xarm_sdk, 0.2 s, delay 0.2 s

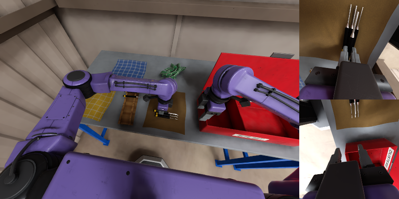R 373 -190 172, 0 0 -100, 100 2 0, 50. L 417 -13 51, -1 1 -100, -100 3 1, 12. Base. Head 9 56. Camera 120 10 603, 55 8 -83, 15 -99 0
right.set_servo_cartesian([373.4, -190.5, 171.7, 179.9, -0.2, 90.9])
right.set_gripper_position(453)
left.set_servo_cartesian([417.4, -13.4, 51.0, 179.7, 0.6, -91.8])
left.set_gripper_position(105)
base.move(0.0, 0.0, 0.0)
head.move(8.7, 56.0)

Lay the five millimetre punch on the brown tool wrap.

right.set_servo_cartesian([373.2, -190.1, 171.5, 179.9, -0.2, 90.9])
right.set_gripper_position(448)
left.set_servo_cartesian([413.8, -26.3, 30.0, 180.2, 0.1, -92.1])
left.set_gripper_position(69)
head.move(8.7, 55.9)
